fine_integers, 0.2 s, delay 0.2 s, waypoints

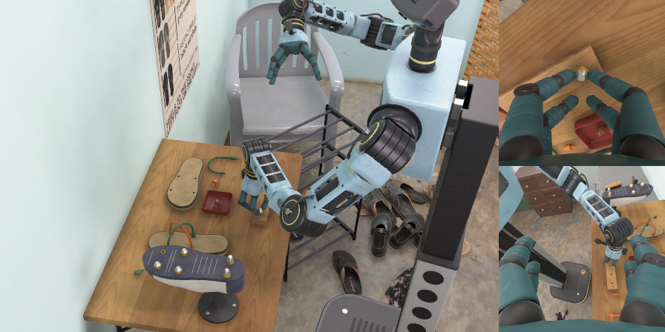R 389 -103 418, -30 80 -51, 95 24 -19, 112, tips 19 -66 131, 19 66 131, -19 66 131, -19 -66 131. L 435 67 42, 0 0 -100, 30 95 0, 15, tips 19 15 131, 19 -16 131, -19 -12 130, -19 14 130. Base. Camera -13 1266 1341, 27 -70 -66, -93 -37 0
38939,-10257,41781,-14226,-16266,-5809,11170,1858,-6586,13115,1857,6569,13122,-1857,6569,13122,-1857,-6570,13121,43542,6702,4203,-4750,-31022,-2,1493,1878,1486,13075,1857,-1627,13123,-1857,-1209,12988,-1857,1362,12989,0,0,0

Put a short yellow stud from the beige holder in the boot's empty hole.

38928,-10151,41784,-14233,-16279,-5811,11170,1858,-6583,13116,1857,6567,13123,-1857,6567,13123,-1857,-6567,13122,43392,7470,3707,-4849,-31006,7,69,1878,1271,13017,1857,-1267,13028,-1857,-1179,12981,-1857,1325,12976,-4,-3,-1
